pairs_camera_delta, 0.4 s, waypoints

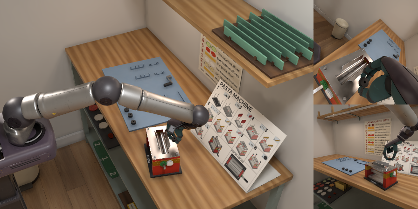R 76 142 1561, -1 76 65, -56 -54 62, 18, tips 15 30 124, 24 63 125, 7 63 125, -10 43 56, -22 42 51. Base. Camera 1290, -1 -76 -65

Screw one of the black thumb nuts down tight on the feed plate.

position x=+9 y=+43 z=-26 rotation rx=-0.3 ry=-4.3 rz=-3.2 grip=-15 thumb thumb_x=+1 thumb_y=+12 thumb_z=-3 index index_x=-1 index_y=-6 index_z=-2 middle middle_x=+0 middle_y=-6 middle_z=-2 ring ring_x=+0 ring_y=+0 ring_z=-1 little little_x=+0 little_y=+0 little_z=+0 | base forward=+0 left=+0 turn_left=+0.0
